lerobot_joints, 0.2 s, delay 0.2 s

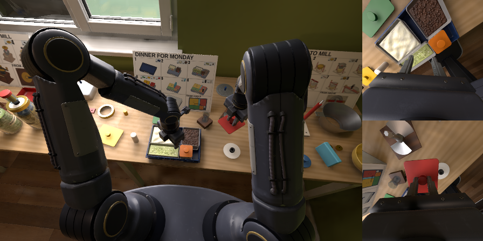R joints -35 52 -47 99 23 43 36, 483 -185 142, -1 0 -100, -79 -61 0, 23. L joints -5 44 19 119 -54 40 25, 367 74 122, -1 -1 -100, -70 -72 1, 48. Torso joints 578. Base. Head 5 57. Camera 43 6 799, 54 5 -84, 9 -100 0
{"right_j1.pos": -35.0, "right_j2.pos": 52.4, "right_j3.pos": -47.0, "right_j4.pos": 98.9, "right_j5.pos": 23.2, "right_j6.pos": 42.9, "right_j7.pos": 36.3, "right_grip.pos": 21, "left_j1.pos": -5.4, "left_j2.pos": 44.2, "left_j3.pos": 18.8, "left_j4.pos": 118.9, "left_j5.pos": -54.0, "left_j6.pos": 39.9, "left_j7.pos": 24.7, "left_grip.pos": 44, "t1.pos": 578.2, "forward.pos": 0.0, "left.pos": 0.0, "turn_left.pos": 0.0, "pan.pos": 4.9, "tilt.pos": 57.0}

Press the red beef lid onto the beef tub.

{"right_j1.pos": -40.4, "right_j2.pos": 52.5, "right_j3.pos": -42.5, "right_j4.pos": 101.0, "right_j5.pos": 19.4, "right_j6.pos": 41.2, "right_j7.pos": 30.3, "right_grip.pos": 0, "left_j1.pos": 10.8, "left_j2.pos": 38.2, "left_j3.pos": 17.6, "left_j4.pos": 120.2, "left_j5.pos": -54.8, "left_j6.pos": 38.3, "left_j7.pos": 7.8, "left_grip.pos": 44, "t1.pos": 578.3, "forward.pos": 0.0, "left.pos": 0.0, "turn_left.pos": 0.0, "pan.pos": 5.1, "tilt.pos": 57.0}
